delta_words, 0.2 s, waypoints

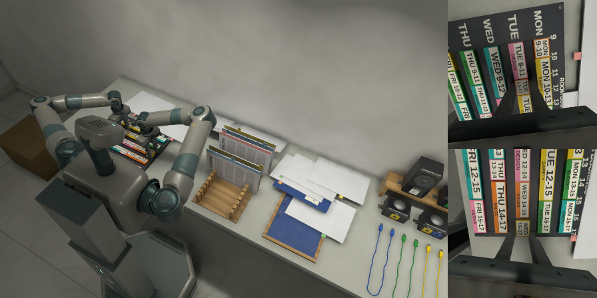R -376 1341 1064, 0 100 0, 60 1 80, 37. L -567 1355 1236, 0 100 0, 48 0 88, 35. Base. Camera 1387, 1 77 63, 100 -2 0

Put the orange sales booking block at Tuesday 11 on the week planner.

R left 6 down 5 away 3 tipaway 0 close 10 L right 0 close 34 B500500500
